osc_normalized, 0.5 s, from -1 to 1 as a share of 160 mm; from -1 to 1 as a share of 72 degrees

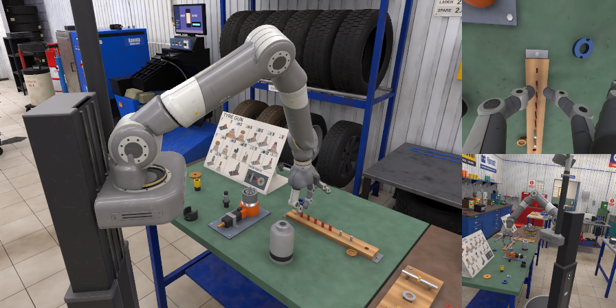R 577 239 70, 8 6 -99, 78 62 10, 14, tips 0 -20 176, 30 125 157, 0 18 178, -30 125 157. Base. Camera 229 -784 752, 8 91 -40, 100 -9 -2

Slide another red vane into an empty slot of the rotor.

[0.003, -0.005, -0.117, 0.000, 0.007, 0.000, 0.81, 0.000, 0.000, 0.000, 0.000, 0.000, 0.000, 0.000, 0.000, 0.000, 0.000, 0.000, 0.000, 0.000, 0.000, 0.000]
